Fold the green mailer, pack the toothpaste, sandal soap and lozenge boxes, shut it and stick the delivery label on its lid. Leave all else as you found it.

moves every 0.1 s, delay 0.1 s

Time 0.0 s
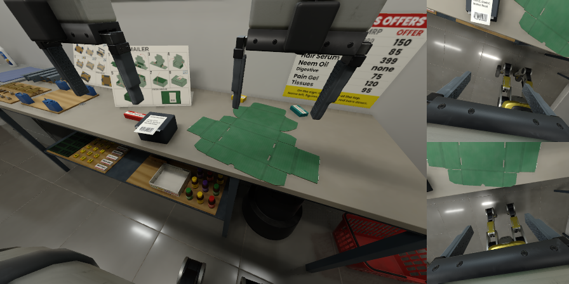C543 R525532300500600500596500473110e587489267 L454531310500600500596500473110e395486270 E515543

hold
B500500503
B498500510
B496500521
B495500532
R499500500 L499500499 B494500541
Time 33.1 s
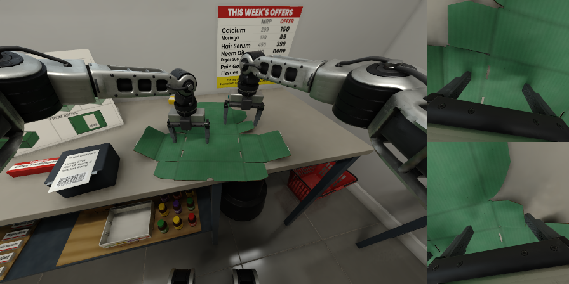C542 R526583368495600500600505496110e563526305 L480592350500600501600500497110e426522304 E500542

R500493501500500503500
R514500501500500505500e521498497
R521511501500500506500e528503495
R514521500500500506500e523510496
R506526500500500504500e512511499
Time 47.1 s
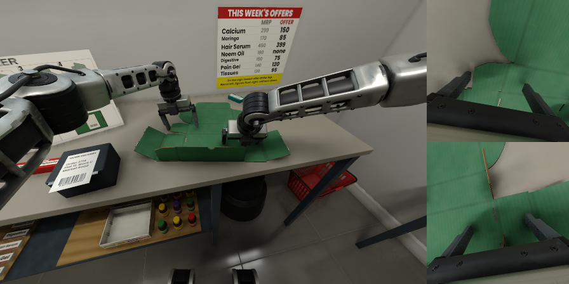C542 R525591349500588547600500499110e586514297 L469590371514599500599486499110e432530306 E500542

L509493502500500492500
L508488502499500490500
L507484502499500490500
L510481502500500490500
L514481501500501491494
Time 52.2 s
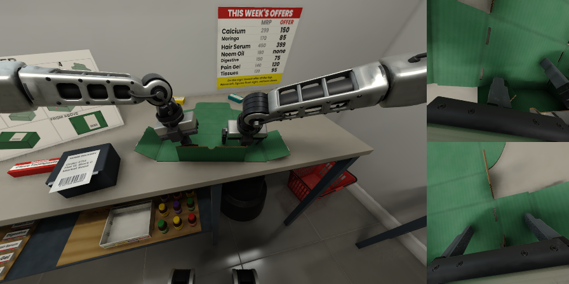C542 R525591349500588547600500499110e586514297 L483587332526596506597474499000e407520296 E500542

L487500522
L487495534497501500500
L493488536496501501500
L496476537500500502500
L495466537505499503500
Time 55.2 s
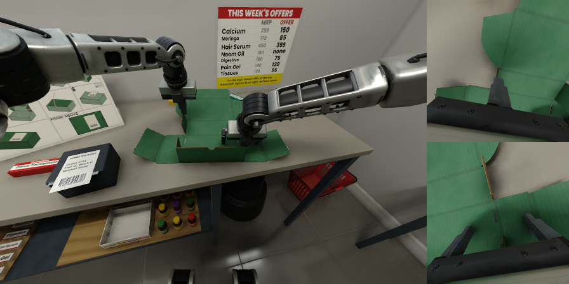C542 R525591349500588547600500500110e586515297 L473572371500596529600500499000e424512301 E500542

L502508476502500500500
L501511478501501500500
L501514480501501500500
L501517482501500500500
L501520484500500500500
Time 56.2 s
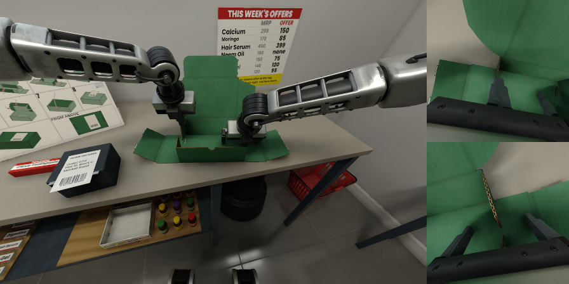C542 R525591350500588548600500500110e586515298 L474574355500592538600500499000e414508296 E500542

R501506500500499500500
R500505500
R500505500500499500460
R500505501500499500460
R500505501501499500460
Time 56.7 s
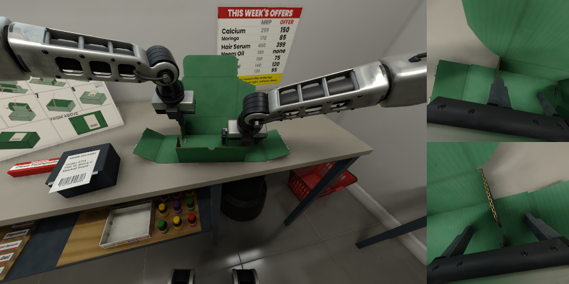C542 R525591349500588547600500501083e586514297 L474573354501592538600500499000e414508296 E500542

R500505502501500500460
R500505501500500500460
R500506501500500500466
hold
hold
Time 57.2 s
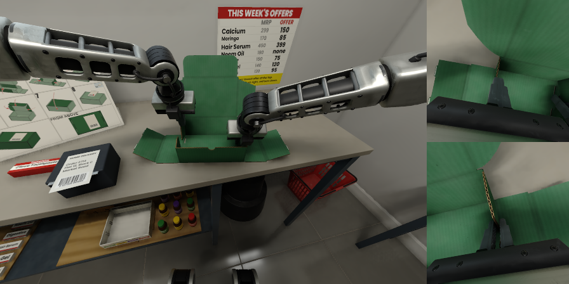C542 R525591349500588548600500501002e586514297 L474573354501592538600500499000e414508296 E500542

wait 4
L498512504
L497505501499498500500
L493497499498497500500
R500506501 L483491498494498497500
L474487498490500494500
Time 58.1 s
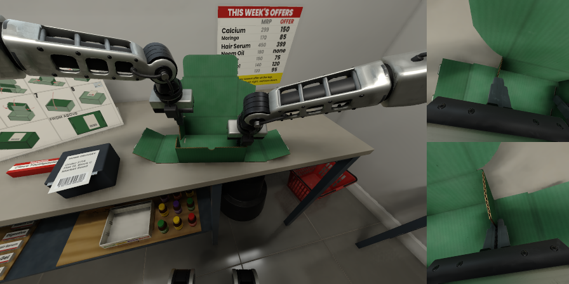C542 R525590349499588548600500501002e586514297 L470571353501594534600498501000e411508294 E500542

L464490497489500493500
L458496494491500494500e470505481
L454501492494500494500
L453503490496501495500
L454508489496501495500
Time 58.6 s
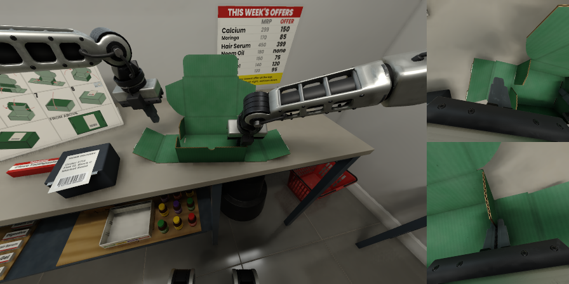C542 R525590349499588548600500502002e587514297 L451568350512597522599488502000e398510286 E500542

L458512491496501494500
L469523494496501491500
L481533497497500490500
L493535499498500492500
L501530500499500496500e499508501
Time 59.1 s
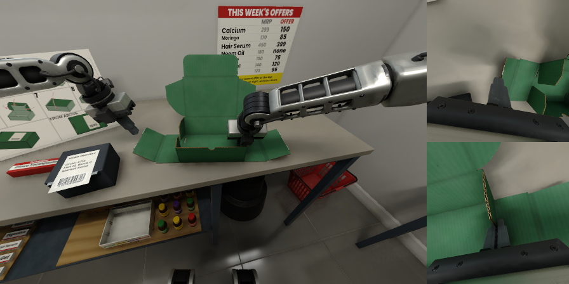C542 R525590349499588548600500502002e587514297 L434581346527595515596472502000e385522275 E500542

L503519501e502504504
L501507501e501502502
hold
hold
hold
hold
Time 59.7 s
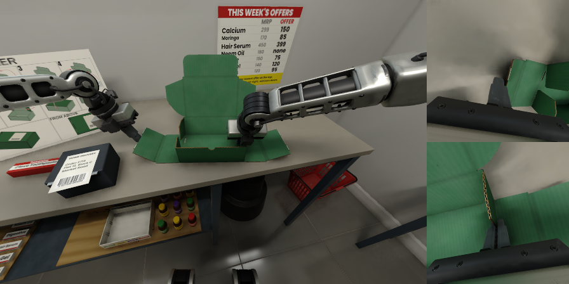C542 R525590349499588548600500501002e587514297 L435586346528595515596472502000e385523276 E500542

L500500500
L500499499
hold
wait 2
L499482501
L500464502
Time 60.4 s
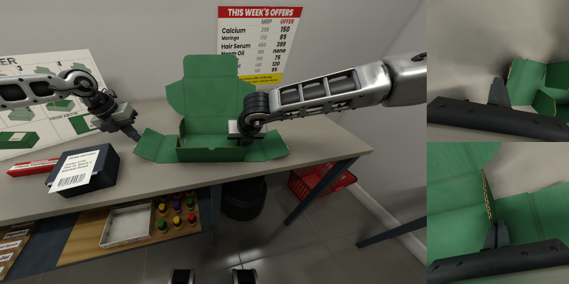C542 R525590349499588548600500501002e587514297 L435585346528595515596472502000e385523275 E500542

L510460506501500502500
L522468511502500505500
L534479516503499509500e526479524
L542488520504499511500e536477530
L547493521504499511500
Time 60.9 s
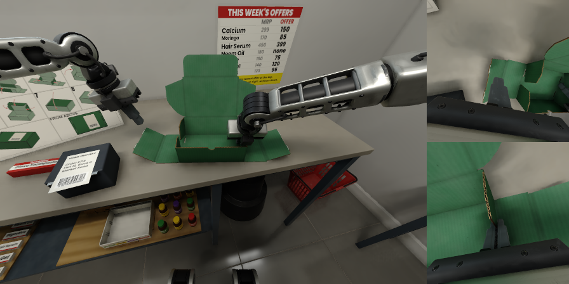C542 R525590349500588548600500501002e587514297 L445568351519596518598480502000e395512284 E500542

L546495522505499510500
L544500522505500509500
L541507522505500508500
L531514518505500506500
L520517511504500504500
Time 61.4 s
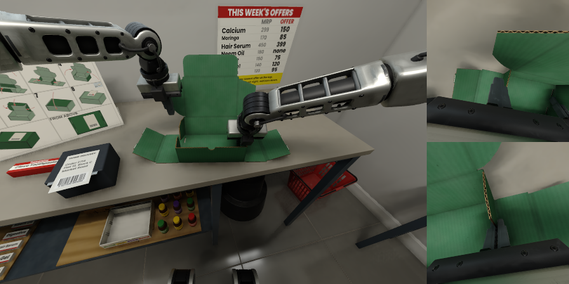C542 R525590349500588548600500501002e586514297 L468568362502596527600498501000e418509297 E500542

L509515502503500502500
R500506501500500500528 L504510496502500500500
L501505495
hold
hold
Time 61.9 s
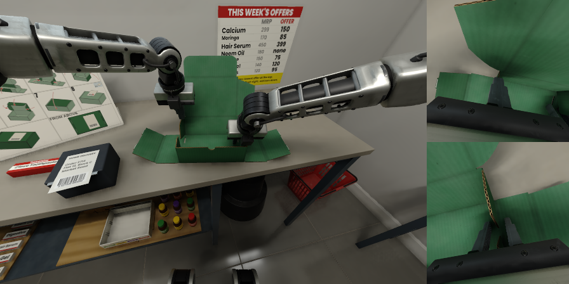C542 R525591349499588548600500501030e587514297 L472573362500595531600500502000e419510298 E500542

L499503499500500500500
L500503495501500500500
L500504490501500500500e495494496
L500505488502500500500
L500506488502500500500
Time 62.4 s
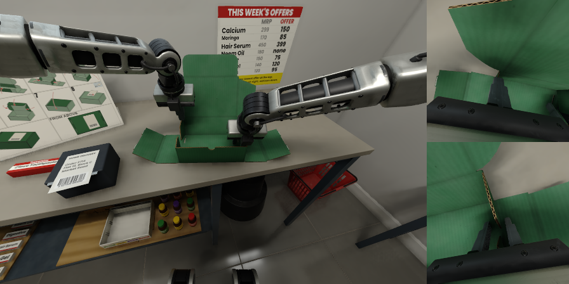C542 R525591349499588547600500501030e586514297 L472573360500594534600500502000e417508296 E500542

L500508490501500500500
L499509493
L499508496
R500505500500500500470
hold
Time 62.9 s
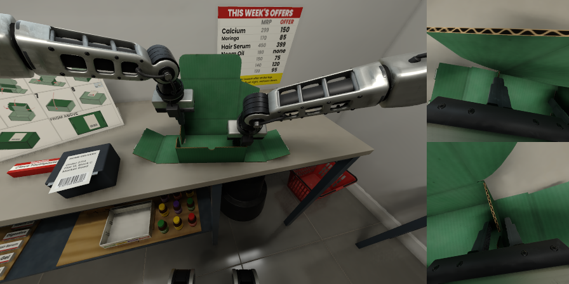C542 R525591349499588548600500501030e586514297 L473574356500593536600499502000e415507296 E500542

hold
hold
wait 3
L499507500500500501500
hold
hold
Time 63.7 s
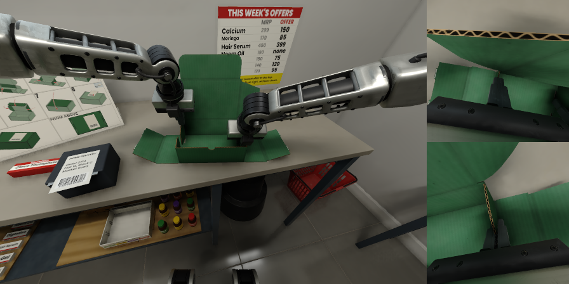C542 R525591349499588548600500501002e586514297 L473574356500593537600500502000e415507296 E500542

L499498496
L499490493
L500489495
L499495498
L500500500
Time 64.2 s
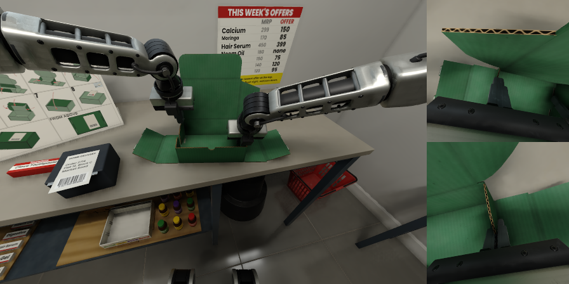C542 R525591349499588548600500502002e586514297 L472571354499593536600500502000e415505294 E500542

hold
L498500500499500499500
L485495497494501496500
L471491493489501493500
L461492491490500493500
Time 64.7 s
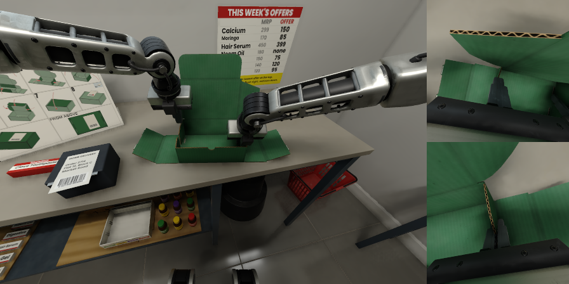C542 R525591349499588548600500501002e586514297 L468569353503595531600496501000e408507291 E500542

L457498491493500494500
L455502491495501495500
L454505491496501495500e469510476
L455509491496500495500
L458513492496500494500
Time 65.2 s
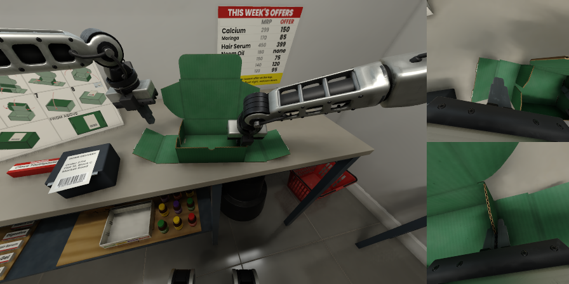C542 R525591349499588548600500501002e587514297 L445569348514597520599486501000e391513279 E500542

L470524494496501492500
L483532497496501490500
L495534500498500492500
L501529501499500496500
L502517500
